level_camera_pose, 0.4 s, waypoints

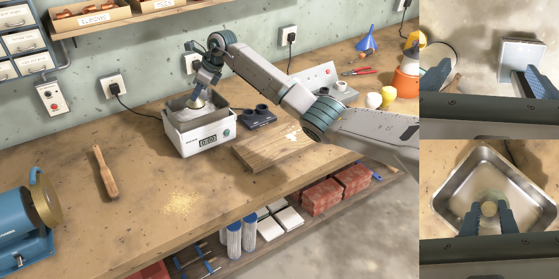R -80 516 851, -46 88 13, 29 0 96, 26. L -173 396 -249, 0 100 0, 29 0 96, 110. Camera 703, -4 64 76, 100 6 0
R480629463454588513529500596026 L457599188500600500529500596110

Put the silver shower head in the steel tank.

R480643464455588515530499595044
